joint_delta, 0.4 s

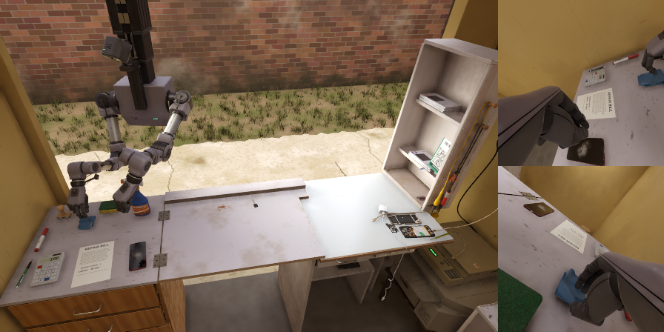R joints 21 -10 99 -3 -81 -11, 586 -190 62, 6 2 -100, 98 18 6, 23, tips 15 28 124, 22 66 125, 5 66 126, -11 41 66, -27 38 60. L joints 58 -12 65 13 -92 -29, 701 97 211, 0 0 -100, -75 66 0, 0, tips 14 -43 124, 21 -53 126, 5 -51 125, -12 -41 60, -27 -39 55. Torso joints 560. Base. Camera 1619 662 1086, -82 -3 -57, -4 100 0

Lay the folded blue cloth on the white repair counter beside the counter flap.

R490492507485508504500t500500500i500500501m500500500r500500500l500499499 Lt500497499i500502499m500500500r500500500l500500500 B500500500
